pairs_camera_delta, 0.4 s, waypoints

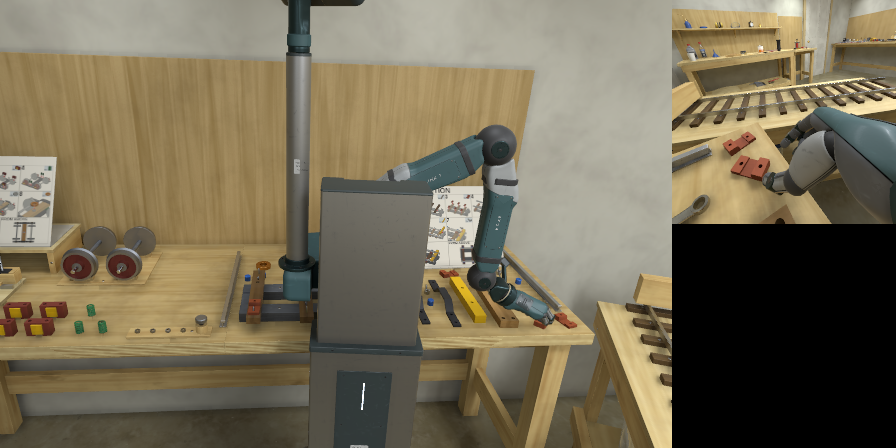R 576 265 1375, 47 49 73, 71 29 -65, 28, tips 15 17 124, 15 77 125, 6 44 74. Base. Camera 781, 4 -93 -37

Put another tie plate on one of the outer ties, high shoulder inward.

position x=+23 y=+10 z=+33 rotation rx=+0.1 ry=-2.8 rz=-1.2 grip=-1 thumb thumb_x=+0 thumb_y=+0 thumb_z=+0 index index_x=-1 index_y=+0 index_z=+0 middle middle_x=+0 middle_y=+0 middle_z=+0 | base forward=+0 left=+0 turn_left=+0.0
